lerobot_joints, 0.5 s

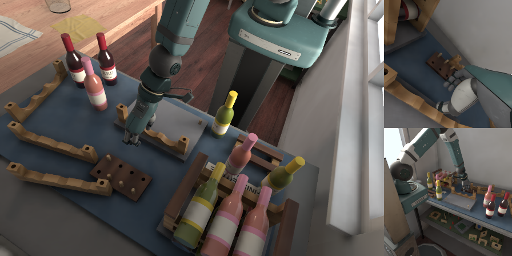R joints 17 45 111 -6 -15, 568 -146 885, -15 -12 -98, 99 -8 -14, 39, tips 15 20 124, 24 74 125, 7 74 125. Torso joints 718. Base. Camera 839 97 1427, -56 -19 -81, -49 86 13
{"j1.pos": 16.7, "j2.pos": 44.9, "j3.pos": 111.2, "j4.pos": -5.8, "j5.pos": -14.9, "grip.pos": 41, "thumb_x.pos": 15.2, "thumb_y.pos": 19.6, "thumb_z.pos": 124.1, "index_x.pos": 23.9, "index_y.pos": 73.9, "index_z.pos": 125.3, "middle_x.pos": 6.6, "middle_y.pos": 73.9, "middle_z.pos": 125.0, "t1.pos": 718.4, "forward.pos": 0.0, "left.pos": 0.0, "turn_left.pos": 0.0}

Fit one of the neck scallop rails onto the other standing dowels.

{"j1.pos": 12.7, "j2.pos": 50.5, "j3.pos": 92.2, "j4.pos": 16.2, "j5.pos": -46.5, "grip.pos": 41, "thumb_x.pos": 15.4, "thumb_y.pos": 19.7, "thumb_z.pos": 124.1, "index_x.pos": 23.8, "index_y.pos": 74.0, "index_z.pos": 125.2, "middle_x.pos": 6.6, "middle_y.pos": 74.1, "middle_z.pos": 125.0, "t1.pos": 718.4, "forward.pos": -0.1, "left.pos": 0.0, "turn_left.pos": 0.0}
